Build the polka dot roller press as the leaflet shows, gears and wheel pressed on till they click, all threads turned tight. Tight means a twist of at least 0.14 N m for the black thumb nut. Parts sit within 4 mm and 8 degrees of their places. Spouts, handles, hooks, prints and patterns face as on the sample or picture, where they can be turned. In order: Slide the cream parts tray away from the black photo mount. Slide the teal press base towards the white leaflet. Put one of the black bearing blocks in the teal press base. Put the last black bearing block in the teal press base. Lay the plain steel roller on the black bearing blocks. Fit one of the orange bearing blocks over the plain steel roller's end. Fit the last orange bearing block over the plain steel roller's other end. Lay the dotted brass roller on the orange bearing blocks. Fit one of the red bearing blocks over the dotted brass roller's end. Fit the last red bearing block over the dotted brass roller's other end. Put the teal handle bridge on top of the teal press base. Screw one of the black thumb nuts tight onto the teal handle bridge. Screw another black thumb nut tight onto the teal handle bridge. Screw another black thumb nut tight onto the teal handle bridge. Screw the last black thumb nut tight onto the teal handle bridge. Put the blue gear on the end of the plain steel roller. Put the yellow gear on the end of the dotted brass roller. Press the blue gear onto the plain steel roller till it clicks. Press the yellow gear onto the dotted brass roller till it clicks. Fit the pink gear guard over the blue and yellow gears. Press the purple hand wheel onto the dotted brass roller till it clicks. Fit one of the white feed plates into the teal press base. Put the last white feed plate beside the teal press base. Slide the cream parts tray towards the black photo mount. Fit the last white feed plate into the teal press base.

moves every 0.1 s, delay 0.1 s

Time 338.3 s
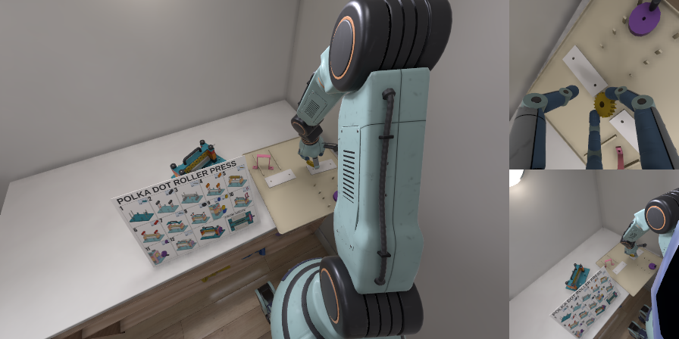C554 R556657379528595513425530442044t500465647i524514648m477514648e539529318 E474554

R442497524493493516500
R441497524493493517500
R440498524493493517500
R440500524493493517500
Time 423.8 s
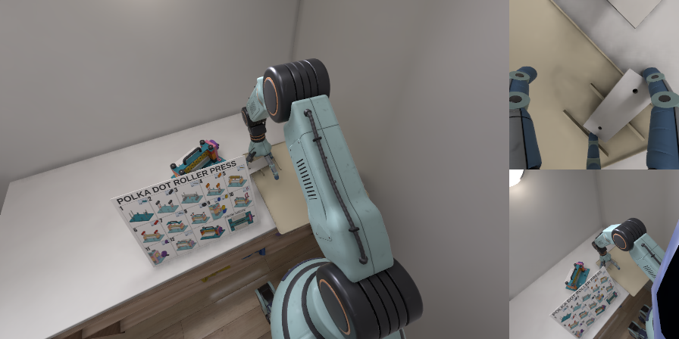C554 R510676378516596476444529578142t500407640i575541645m429538648e520555334 E474554

Ri485498504m506504500
Ri483498505m506506499
Ri481498506m507507499
hold
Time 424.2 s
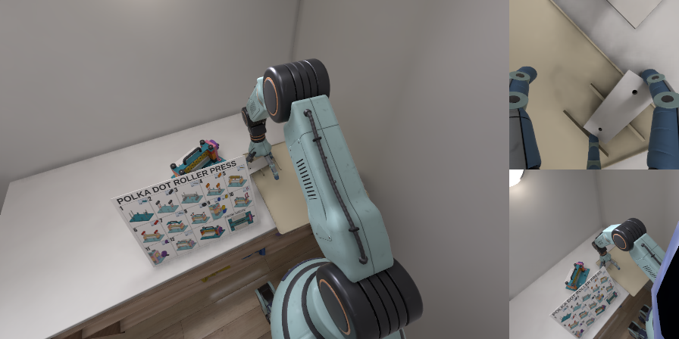C554 R511676378516596476444529578142t500407640i569541647m426545644e520555334 E474554

hold
R500499500
R500498500
R500495500
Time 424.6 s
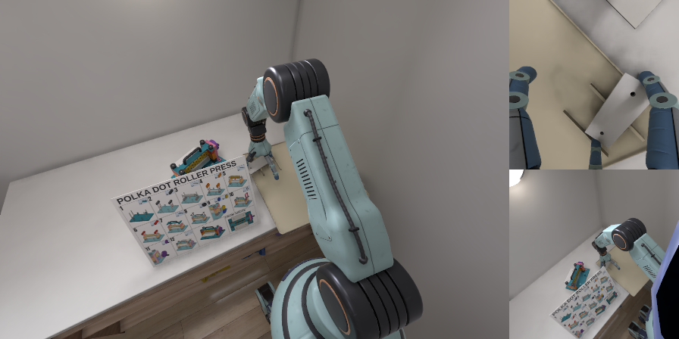C554 R511675378516596476444529578142t500407640i567540648m424548642e521555334 E474554

R500493500
R500493500
R500494500
R500496500
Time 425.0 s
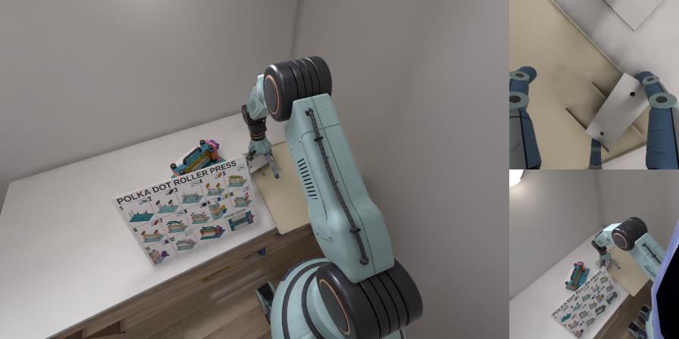C554 R511673378516596476444529578142t500407640i567540648m424548642e521553333 E474554

hold
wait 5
R500499500
R500497501
R500494501
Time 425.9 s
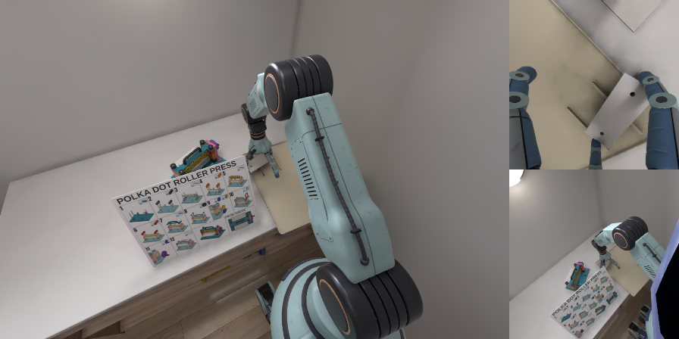C554 R511672378517596476444529578142t500407640i567540648m424548642e521552333 E474554

R498491502
R493484505500499500500
R485475507500497500500
R474467507500496500500
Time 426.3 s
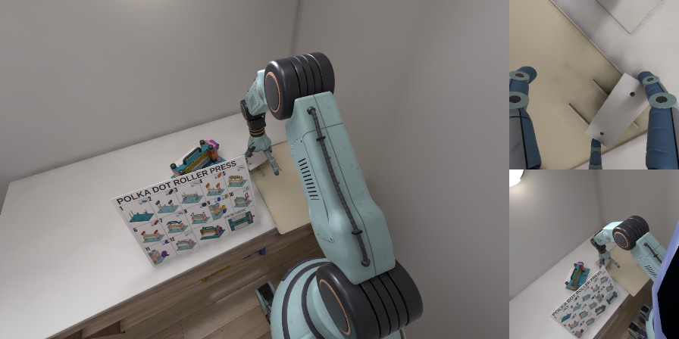C554 R507664380517596476443529577142t500407640i567540648m424548642e520550331 E474554

R465464505500495500500
R456465498499494499500
R450469491499493499500
R446475485499493500500
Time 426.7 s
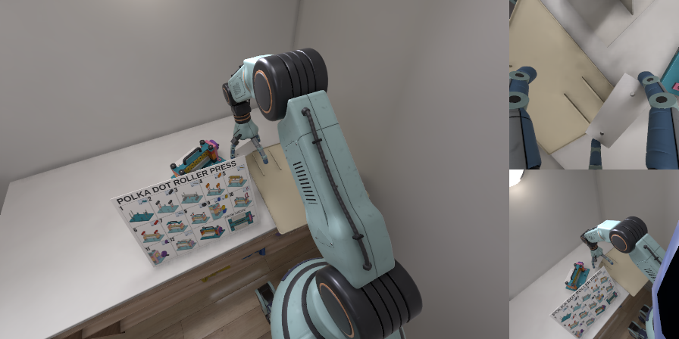C554 R492651380520595477437530572142t500407640i567540648m424548641e512548326 E474554

R446482480499493500500
R447491476499493500500
R449498474499493500500
R457505476499495500500
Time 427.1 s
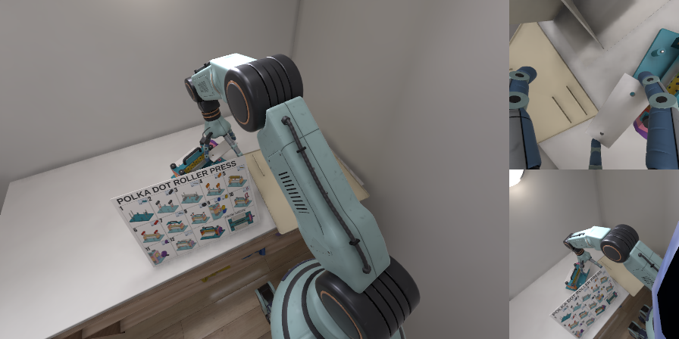C554 R468644371523595478430531564142t500407640i567540648m424548641e501550320 E474554

R467511480499496500500
R480511487500497500500
R489508492500498501500
R496504497
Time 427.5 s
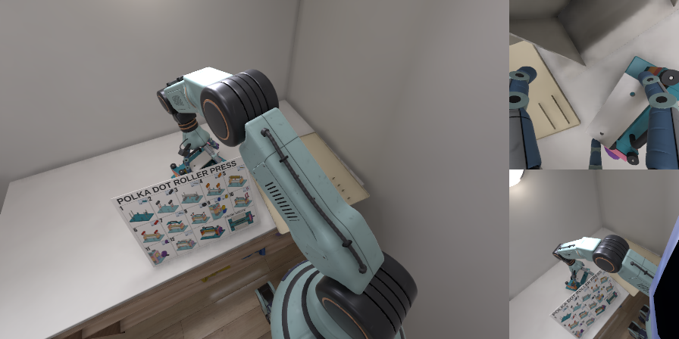C554 R456648363524595479427532560142t500407640i567540648m424548641e495553318 E474554

hold
R500500500
hold
hold
hold
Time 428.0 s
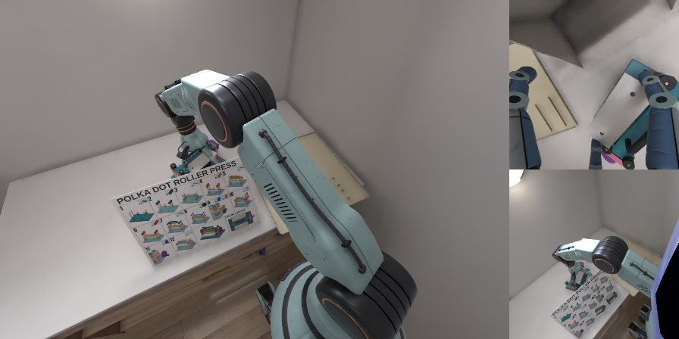C554 R455649362524595479426532560142t500407640i567540648m424548641e494553318 E474554

hold
R500505500
R500512500
R500521500
R500526500
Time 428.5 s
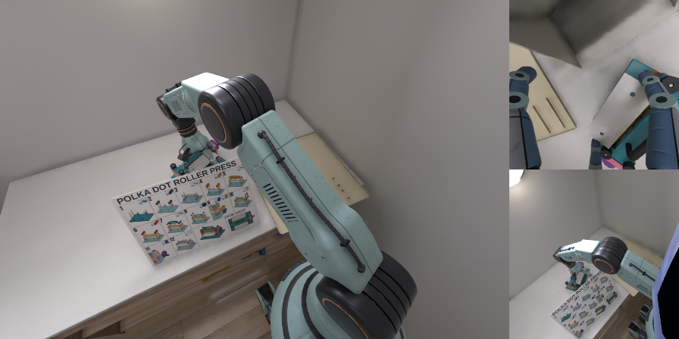C554 R455654362524595479426532560142t500407640i567540648m424548641e494556319 E474554

R500524500
R500518500
R500513500
R500507500
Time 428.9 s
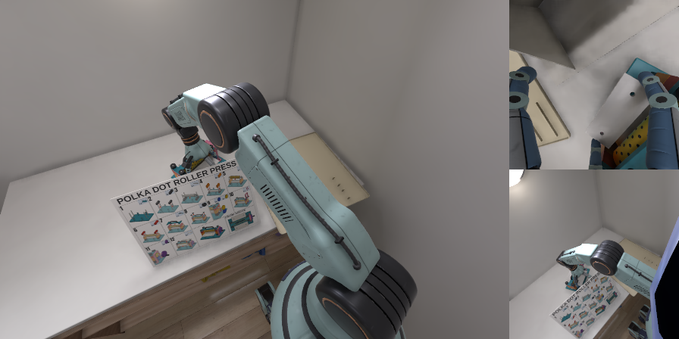C554 R455663362524595479426532559142t500407640i567540648m424548641e492560321 E474554

R500504500
R500504500
R500504500
R500504500
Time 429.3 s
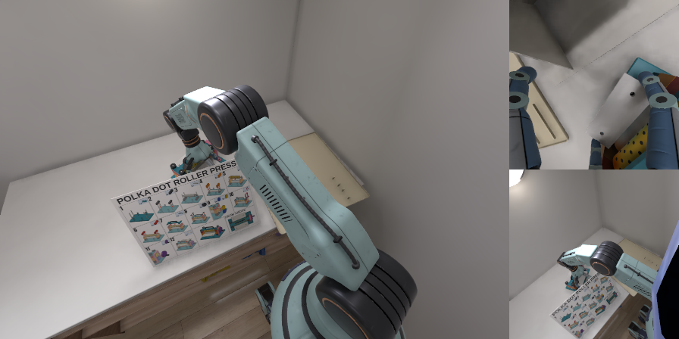C554 R455665362524595479426532560142t500407640i567540648m424548641e492561321 E474554

R500504500
R500503500
hold
hold
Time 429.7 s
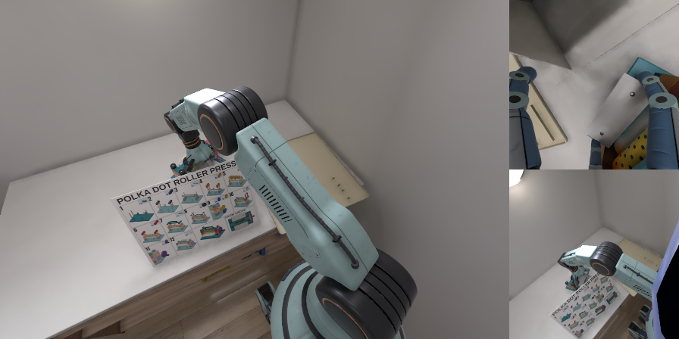C554 R455666362524595479426532560142t500407640i567540648m424548641e492562321 E474554

hold
hold
hold
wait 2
R503500501i502500499m506499502
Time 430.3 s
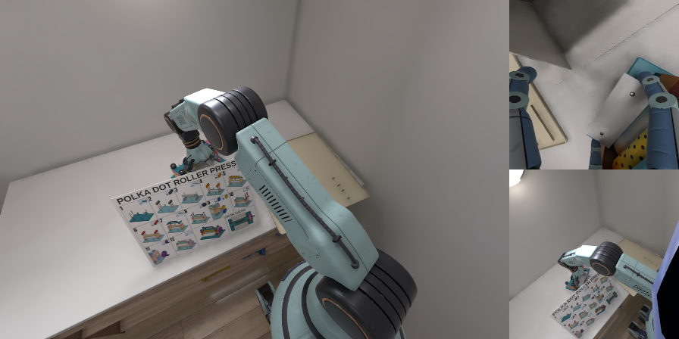C554 R455666362524595479426532560142t500407640i567540648m424548641e492562321 E474554

R505499501i500500501m500500501
R505499500t500498498i501501499m498501498
R504499500i500501499m496501497
R504497503t500498499m498501499
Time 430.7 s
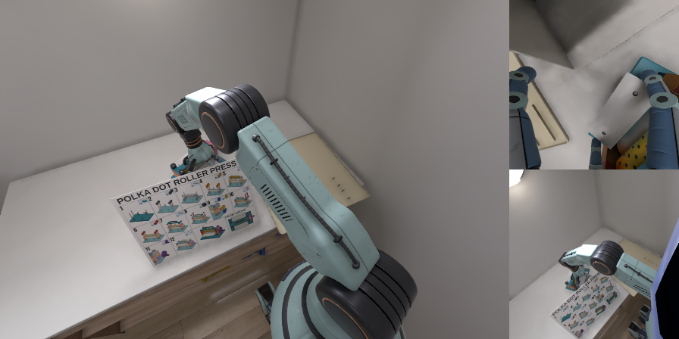C554 R457665363524595479426532559142t500406638i572542646m423549640e493560321 E474554

R506493506m501500501
R514488511499502500500i496499501
R524484517499504499500i493500503
R537482522499505499500i487497506
